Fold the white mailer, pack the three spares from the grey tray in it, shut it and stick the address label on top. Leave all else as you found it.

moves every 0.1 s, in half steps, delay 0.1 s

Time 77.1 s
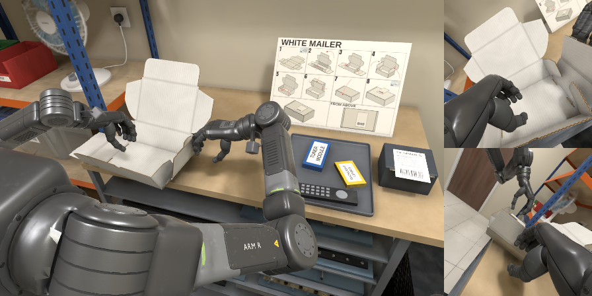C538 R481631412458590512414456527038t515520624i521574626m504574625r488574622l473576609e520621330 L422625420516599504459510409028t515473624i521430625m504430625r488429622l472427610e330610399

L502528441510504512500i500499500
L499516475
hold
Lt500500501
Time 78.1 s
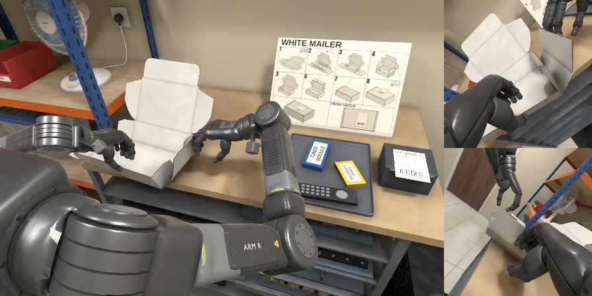C538 R481631412458590512414456527038t515520624i521574626m504574625r488574622l473576609e520621330 L423630408507599512456514411031t515476625i521430626m504430625r488429622l472427610e337614399

L500538500e488506491
L502548500
L502544502
L500530500
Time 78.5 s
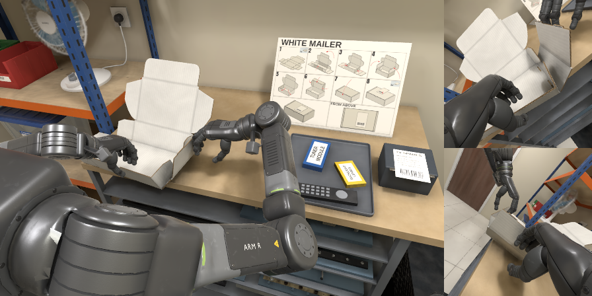C538 R481631412458590512414456527038t515520624i521574626m504574625r488574622l473576609e520621330 L423636408506599512456514411031t515476625i521430626m504430625r488429622l472427610e335615397

L498514500
hold
Lt500496500i500503500m500502500r500503500l500502500
Lt500494500i500506500m500505500r500506500l500505500
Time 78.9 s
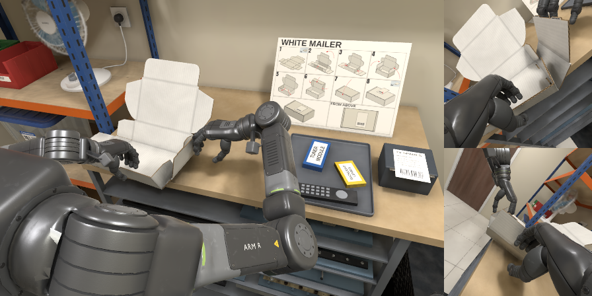C538 R481631412458590512414456527038t515520624i521574626m504574625r488574622l473576609e520621330 L423639408507599512456514411031t515476625i521430626m504430625r488429622l472427610e334617396

Lt500494500l500505500
Lt500495500i500506500m500505500r500506500l500506500
Lt500495500i500506500m500505500r500506500l500506500
Lt500495500i500506500m500505500r500506500l500506500
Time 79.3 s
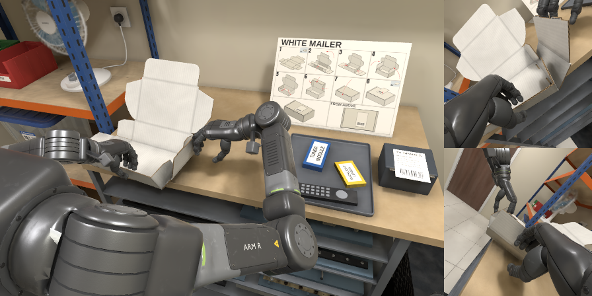C538 R481631412458590512414456527038t515520624i521574626m504574625r488574622l473576609e520621330 L423639408507599512456514411017t515469625i521437626m504436625r488437622l472434610e334617396

Lt500495500i500506500m500505500r500506500l501506500
Lt499495500i500506500m500505500r500506500l501506500
Lt499495500i500506500m500505500r500506500l500506500
Lt500494500i500506500m500505500r500505500l500506500
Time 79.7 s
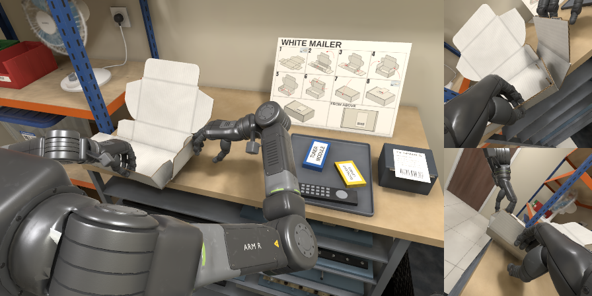C538 R481631412458590512414456527038t515520624i521574626m504574625r488574622l473576609e520621330 L423639408507599512456514411004t515463625i521445626m504443625r488445622l473442610e334617396

Lt500499499i500502499m500505500
Lt500496499i500503499m499500500l500503499
Lt501485495i499508497m500501499r500503499l500504499
Lt503474490i499513495m500503497r500504498l500503500
